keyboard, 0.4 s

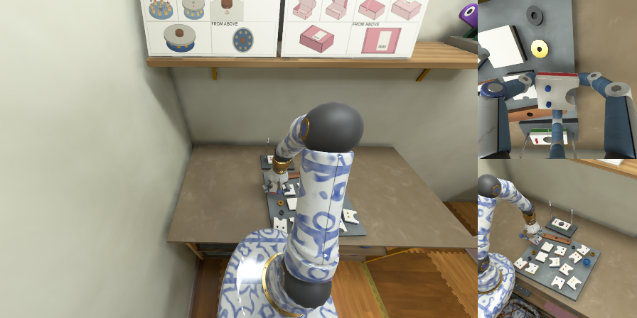R 182 692 417, 5 100 0, -80 4 60, 64, tips 0 -41 147, 35 21 146, -33 19 146. Base. Camera 776, 0 75 66, 100 0 0

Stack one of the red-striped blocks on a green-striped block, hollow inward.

> d4 r15 w16 x15 index 0 -1 0
